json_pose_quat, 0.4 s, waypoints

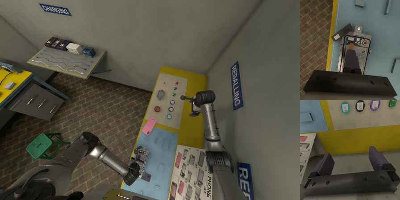R 537 -223 1140, 1 1 -100, 100 3 1, 94. L 139 85 911, 46 -3 -88, -7 -100 0, 0. Base. Camera 221 14 1799, 43 10 -90, 22 -98 0
{"right": {"position": [0.537, -0.223, 1.140], "rotation": [0.000, -0.697, -0.717, -0.008], "gripper": 0.094}, "left": {"position": [0.139, 0.085, 0.911], "rotation": [0.008, 0.970, -0.035, 0.240], "gripper": 0.000}, "base": [0.000, 0.000, 0.000]}

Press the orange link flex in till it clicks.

{"right": {"position": [0.537, -0.224, 1.140]}, "left": {"position": [0.141, 0.084, 0.900]}}
